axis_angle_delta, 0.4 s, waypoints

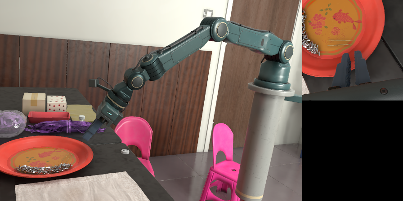R 553 -497 66, 25 -50 -83, -89 -45 0, 9. Camera 1288 -59 398, -92 -31 -24, -35 93 11

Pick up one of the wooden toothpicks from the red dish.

position: 3.0 -2.5 -0.8; rotation: -0.25 -0.22 0.94 30.6; gripper: 1.0
